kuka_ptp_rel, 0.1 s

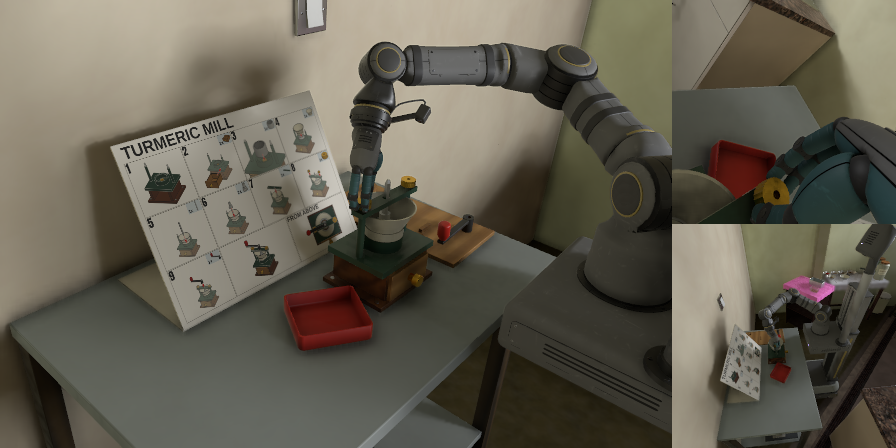R joints 37 69 91 91 -37 72 -63, 429 208 182, 0 -1 -100, -39 92 0, 18, tips 14 23 104, 19 53 105, 4 53 105. Torso joints 537. Base. Camera -87 907 640, 55 -67 -50, -76 -65 5

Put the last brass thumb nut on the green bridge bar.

PTP_REL {A1 3.45, A2 -6.17, A3 -0.70, A4 5.43, A5 -0.42, A6 -8.62, A7 11.47}
GRIP(2.9)
